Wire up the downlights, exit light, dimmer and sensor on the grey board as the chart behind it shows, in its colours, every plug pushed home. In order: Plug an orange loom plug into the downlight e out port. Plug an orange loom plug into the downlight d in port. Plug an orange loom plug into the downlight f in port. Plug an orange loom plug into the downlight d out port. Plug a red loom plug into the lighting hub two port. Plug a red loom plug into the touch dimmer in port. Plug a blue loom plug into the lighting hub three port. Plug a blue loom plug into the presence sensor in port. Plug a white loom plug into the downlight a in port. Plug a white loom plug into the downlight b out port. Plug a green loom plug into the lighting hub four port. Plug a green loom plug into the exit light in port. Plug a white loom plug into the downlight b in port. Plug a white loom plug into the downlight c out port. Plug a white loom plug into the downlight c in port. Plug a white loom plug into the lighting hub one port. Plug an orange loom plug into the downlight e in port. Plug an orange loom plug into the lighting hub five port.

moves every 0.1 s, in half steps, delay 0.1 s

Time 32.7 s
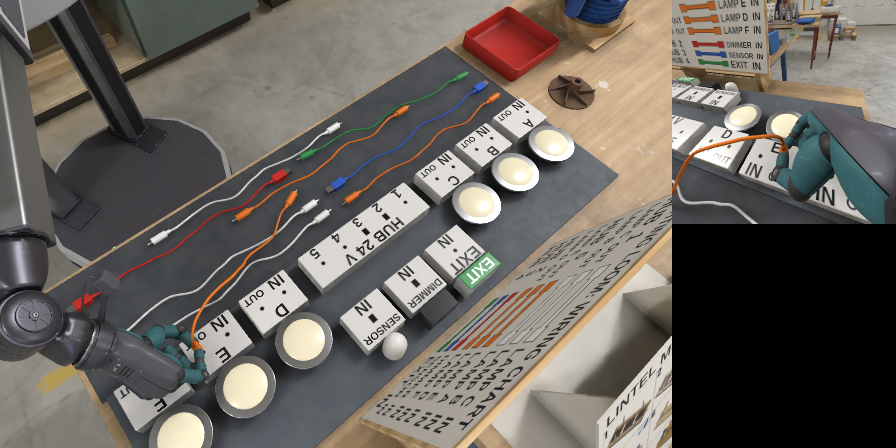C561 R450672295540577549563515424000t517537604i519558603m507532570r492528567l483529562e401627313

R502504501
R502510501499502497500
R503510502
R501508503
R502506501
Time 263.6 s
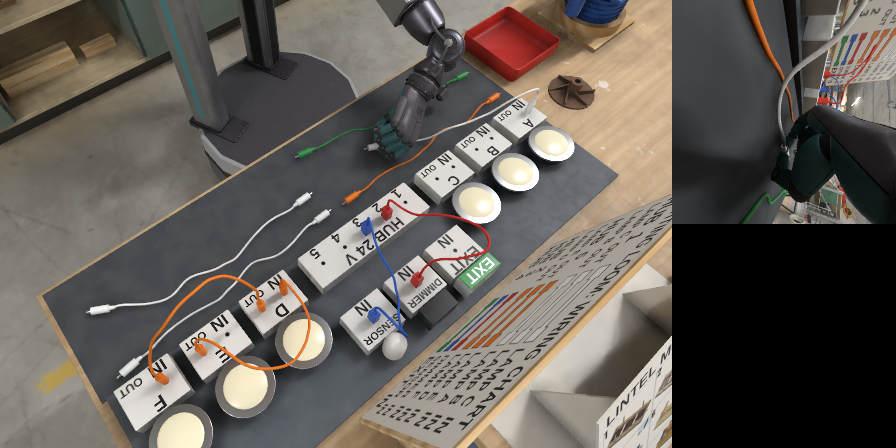C561 R520689401422561490512500401000t517536603i520558603m507535583r492530575l483531566e539646451

Rt503517489m500499496r500499496l501499496
Rm500499496r500499496l501500496
Rm500499496r500499496
Rm500499496r500499496
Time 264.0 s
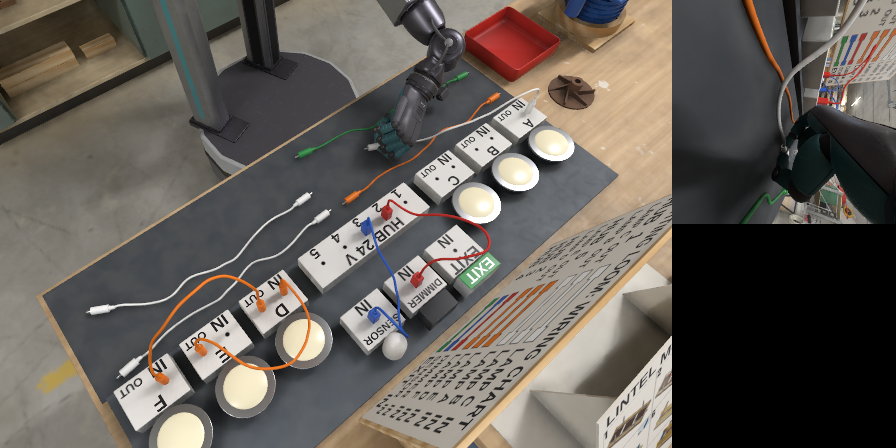C561 R520689401422561490512500401000t517536604i519558604m507533577r492529570l484530560e539646451

Rm500499496r500500496l500501498
hold
Rm500500497r500500497
hold
Rm500501499r500500498l501499504
hold
Rl501499504
Rl501499504
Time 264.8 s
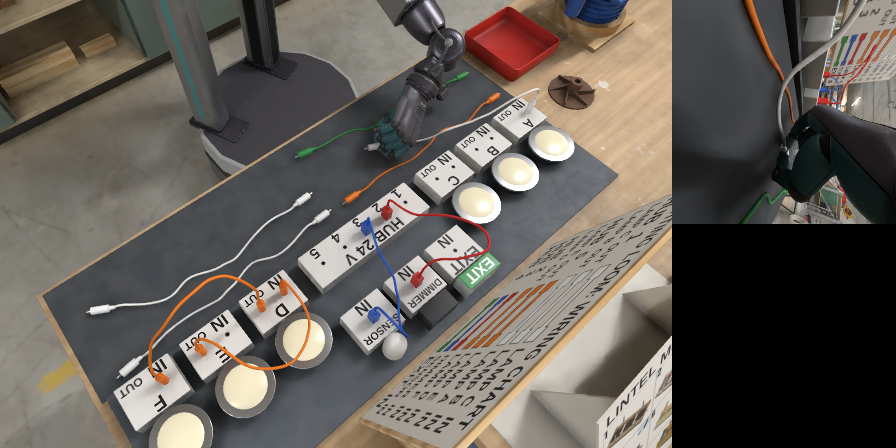C561 R520689401422561490512500401000t517536604i519558604m507532570r493528566l483530559e539646451

Rl501500504
Rl501500504
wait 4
R501498498
R501494498
R501488498
